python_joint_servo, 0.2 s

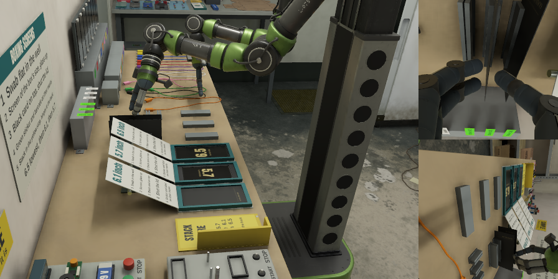R joints 24 -8 106 21 -109 -115, 368 -190 906, -9 89 -45, -5 45 89, 126, tips 0 -86 139, 12 84 140, -12 85 140. L joints -29 24 73 -46 -100 -61, 623 36 899, 34 2 -94, 1 100 2, 13, tips 0 16 145, 12 -14 146, -12 -15 146. Torso joints 692. Base. Camera 590 1213 1463, -15 -85 -50, -99 15 5
right.servo_j([0.421, -0.136, 1.857, 0.370, -1.904, -2.001])
right.gripper.move(0.126)
right.move_thumb(0.000, -0.086, 0.139)
right.move_index(0.012, 0.084, 0.140)
right.move_middle(-0.012, 0.085, 0.140)
left.servo_j([-0.509, 0.418, 1.267, -0.795, -1.739, -1.061])
left.gripper.move(0.013)
left.move_thumb(0.000, 0.016, 0.145)
left.move_index(0.012, -0.014, 0.146)
left.move_middle(-0.012, -0.015, 0.146)
torso.move(0.692)
base.move(0.000, 0.000, 0.000)

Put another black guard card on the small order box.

right.servo_j([0.421, -0.136, 1.856, 0.371, -1.904, -2.001])
right.move_thumb(0.000, -0.085, 0.139)
right.move_index(0.012, 0.085, 0.140)
left.servo_j([-0.511, 0.417, 1.211, -0.796, -1.696, -1.019])
left.move_middle(-0.012, -0.014, 0.146)
